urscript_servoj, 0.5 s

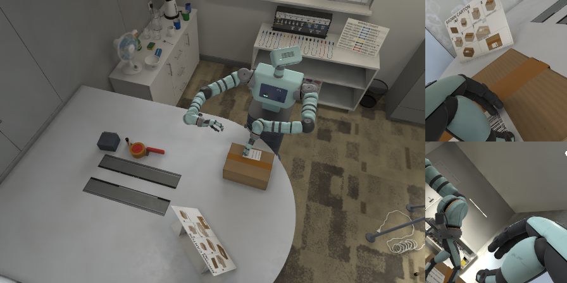R joints 65 57 -42 58 -54 102 71, 521 -221 1346, -3 74 -67, -3 67 74, 26, tips 13 20 105, 18 58 105, 4 59 105. L joints 91 31 -82 95 75 -83 125, 513 -43 1189, 8 -22 -97, -100 -8 -6, 32, tips 9 -17 104, 18 -62 105, 4 -62 105. Torso joints 435. Base. Camera 1522 171 2758, -52 -23 -82, -38 92 -2
servoj([1.1413, 1.0031, -0.7393, 1.0078, -0.9393, 1.7777, 1.2363]) # right
rq_move(173) # right
set_thumb([0.013, 0.020, 0.105]) # right
set_index([0.018, 0.058, 0.105]) # right
set_middle([0.004, 0.059, 0.105]) # right
servoj([1.5838, 0.5450, -1.4344, 1.6639, 1.3175, -1.4542, 2.1801]) # left
rq_move(154) # left
set_thumb([0.009, -0.017, 0.104]) # left
set_index([0.018, -0.062, 0.105]) # left
set_middle([0.004, -0.062, 0.105]) # left
set_torso([0.435])
set_base([0.000, 0.000, 0.0000])

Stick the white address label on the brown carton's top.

servoj([1.1419, 1.0034, -0.7393, 1.0061, -0.9395, 1.7798, 1.2350]) # right
set_middle([0.004, 0.058, 0.106]) # right
servoj([1.5901, 0.5478, -1.4339, 1.6708, 1.3193, -1.4637, 2.1922]) # left
rq_move(118) # left
set_thumb([0.018, -0.008, 0.104]) # left
set_index([0.018, -0.067, 0.105]) # left
set_middle([0.004, -0.068, 0.105]) # left
set_base([0.000, 0.000, -0.0001])
